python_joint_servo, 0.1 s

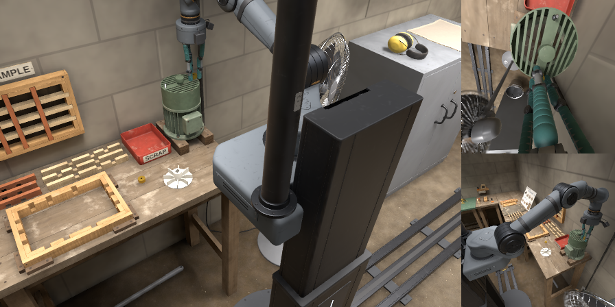R joints 44 -47 58 52 -24 82 -165, 669 -83 256, 1 0 -100, 57 82 0, 25. Torso joints 901. Base. Camera -424 538 915, 63 -45 -64, -58 -81 1
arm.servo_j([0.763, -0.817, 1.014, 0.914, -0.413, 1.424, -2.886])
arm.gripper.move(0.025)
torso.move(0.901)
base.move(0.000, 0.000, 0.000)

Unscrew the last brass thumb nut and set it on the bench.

arm.servo_j([0.765, -0.821, 1.013, 0.916, -0.414, 1.423, -2.774])
arm.gripper.move(0.023)
